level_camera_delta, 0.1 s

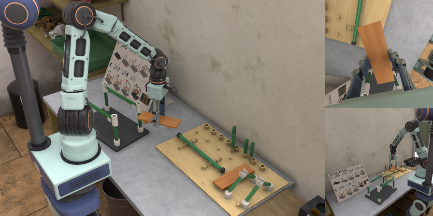R -26 976 1375, 1 100 -1, -39 0 -92, 56. Base. Camera 2012, -1 56 83, 100 1 0

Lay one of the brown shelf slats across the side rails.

R468485526501482501490 B500500500
